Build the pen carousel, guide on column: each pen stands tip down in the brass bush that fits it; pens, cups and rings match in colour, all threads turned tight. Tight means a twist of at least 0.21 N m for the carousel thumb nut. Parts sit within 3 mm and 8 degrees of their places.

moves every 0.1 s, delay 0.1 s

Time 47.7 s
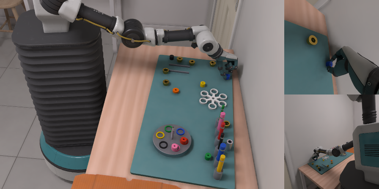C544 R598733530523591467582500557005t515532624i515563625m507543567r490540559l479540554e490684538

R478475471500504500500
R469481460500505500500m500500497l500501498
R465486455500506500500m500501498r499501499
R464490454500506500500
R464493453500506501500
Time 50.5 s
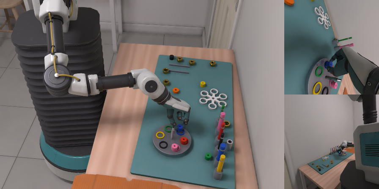C544 R537728448511591461597500526006t515532624i515563625m507545562r490542556l478542550e428681461

hold
R500498501
hold
hold
R499498500
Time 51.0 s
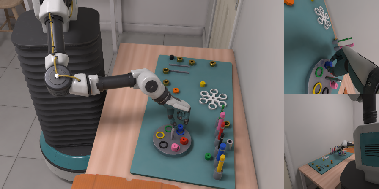C544 R537728448511591461597500526006t515532624i515563625m507545562r490542556l478542550e429682462

R500499497
R500499496
R501500497
R501501498
R501502499
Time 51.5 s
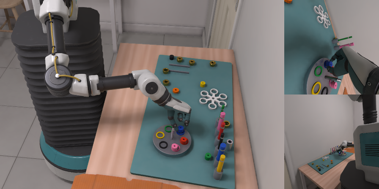C544 R537729446511591461597500526006t515532624i515563625m507545562r490542556l478542550e429683462

R500501500
R499501501
R499501501
hold
hold
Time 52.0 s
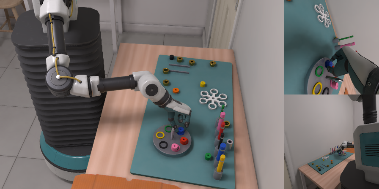C544 R537730446511591461597500526006t515532624i515563625m507545562r490542556l478542550e429684463

hold
Rt501508498i501492498
Rt500501500i500499500
R499497501t500498500i500502500
R500494501t500496500i500504500
R500486501t500491500i500508500m500500502r500499501l500499501
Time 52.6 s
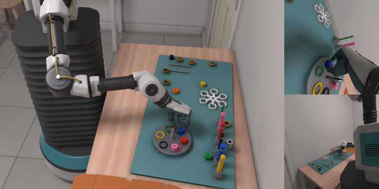C544 R537730446511591461597500526009t515530624i515565625m507545562r490542556l478542550e429684463

R500475500t500491500i500508500m500499506r500497503l501497503
R499462497503500501500i500505500r500498506l500499504
R499454493506500502500m500500506l500499503
R501458487511500504500m500500505r500500503l501499505
R502468481515501505500m500499505r500500502l501499504
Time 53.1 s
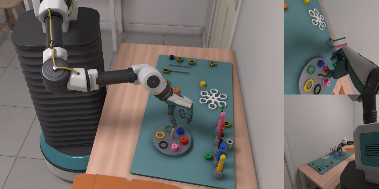C544 R538716444509593465597500526022t515521624i515573625m507544570r490540562l478540555e430662454

R503483476519501505500r500500502l501500504
R502496475520500505500r500500502l500500502
R502513481518499505500r500500502
R502525488514499504500r500500502
R501529494509500503500
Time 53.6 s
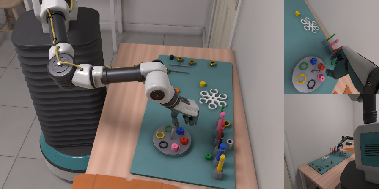C544 R539713434502600494597500526022t515521624i515573625m507543574r490540565l478539559e442672460

R500524498
R498514500
hold
hold
hold
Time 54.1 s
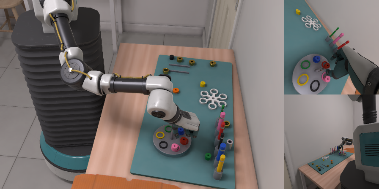C544 R539722433500600500597500525022t515521624i515573625m507543574r490540566l478539559e445676463

R499498501
R499500501t500505500i500495500
R499507500
R499512500t500505500i500495500
R499514501t500504500i500495500
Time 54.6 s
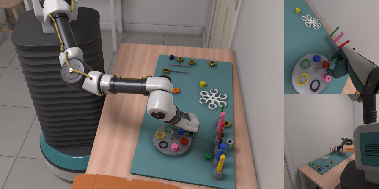C544 R539725433500600500597500525015t515526624i515568625m507543574r490540566l478539559e446677464

R499510501t500504500i500495500
R499506501t500504500i500495500
Rt499504500i500495500
Rt500502500i501494500
Rt500504499i500495499
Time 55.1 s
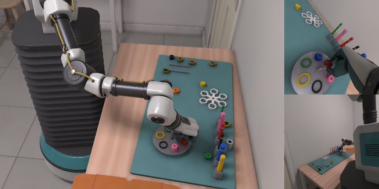C544 R539729433500600500597500525008t515529625i515562626m507543574r490540566l478539559e447679465

Rt501510497i501491497m500500498r500501498l501501498
Rt502515495i502487495m500500497r500500497
Rm500500497r500500497l501500497
Rt502515496i503485495m500500497r500500497l500500497
Rm500500497r500500497
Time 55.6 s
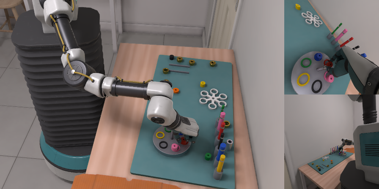C544 R539729433500600500597500525006t515531624i516561625m507544570r490540562l479539556e447679465

Rm500500497r500500497l500500498
Rm500500497r500500497l501501498
hold
Rm500500497r500501497l500501498
R498498501
hold
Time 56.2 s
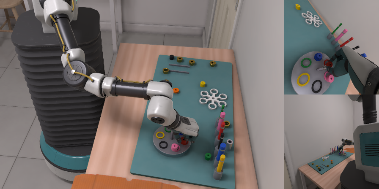C544 R539729433500600500597500525006t515531624i517561626m507544565r490541558l479541552e447678465

Rm500501498r500501499l500501499
R498498502
hold
Rt503515496i501486495r499501499
R499496501
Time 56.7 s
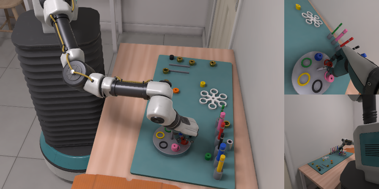C544 R539729433500600500597500525007t515531624i516561625m507545563r490542556l478542551e446678464

R499494501
R500494504
R501496508
R500497508
R500498505
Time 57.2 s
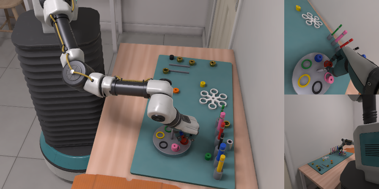C544 R539728435500600500597500525007t516531625i515561625m507545563r490542556l478542551e446679464

hold
hold
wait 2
R499498500
hold
R500500500
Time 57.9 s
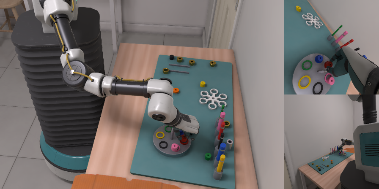C544 R540728435500600500597500525007t516531625i515561625m507545563r490542556l478542551e447679465

R500501500500499500500
R500501500
R500500500t501515495r500501500
R500501501
R499501502
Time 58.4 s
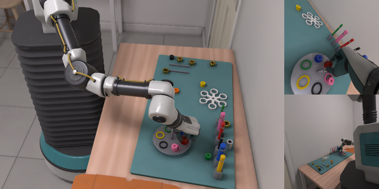C544 R540729434500600500597500526007t516531624i515561625m507545563r490543556l478542551e449679466

R498502501
hold
hold
hold
Rt500509497i501490497
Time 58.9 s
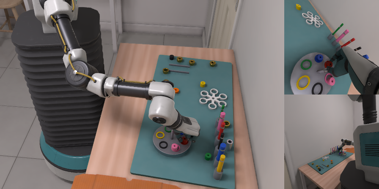C544 R540730434500600500597500526006t516531624i515561625m507545563r490543556l478542551e449680466

R499497501t500502499i500498499
Rt500499500i500501500
R499495501t500497500i500503500
R498488501t500494500i500507500m500500501r500500501l500500501
R496481499502500500500t500490500i500510500m500500504r500497503l501498503
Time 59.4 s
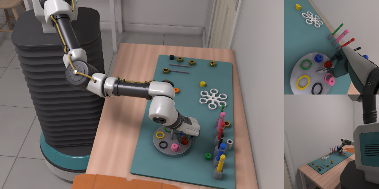C544 R540729434500600500597500526011t516528624i515564625m507545563r490543556l478542551e448679466

R488479491506500501500t500493500i500507500m500500506r500497504l500499503
R480481482510500503500m499500506r500499506l500498505
R477487478512500503500m499500506r500500504
R479492481512500503500t499500500m500499505r500500502l500500503
R484497488509500502500m500500502r500500502l501500502
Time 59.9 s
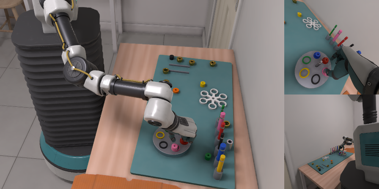C544 R533722427496599515597500526023t515520624i515573625m506544572r490540563l478539557e451672463

R489499494506500502500m500500502r500500502
Rr500500502
Rr500500502l500500501
hold
hold
